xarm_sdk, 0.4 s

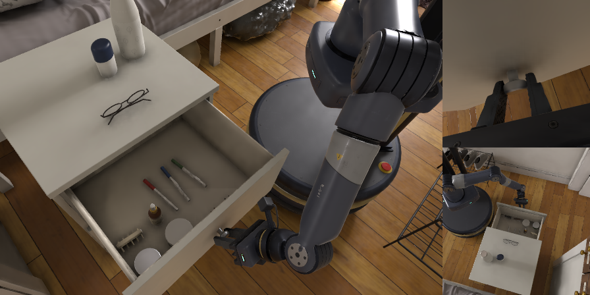R 398 473 90, 65 -30 -70, -67 -65 -35, 28. Camera 450 679 784, -5 -56 -83, -100 -1 7
arm.set_servo_cartesian([398.1, 473.1, 89.9, -153.7, -38.7, -63.0])
arm.set_gripper_position(213)

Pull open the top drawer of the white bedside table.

arm.set_servo_cartesian([391.6, 482.5, 91.1, -153.1, -38.5, -62.7])
arm.set_gripper_position(148)
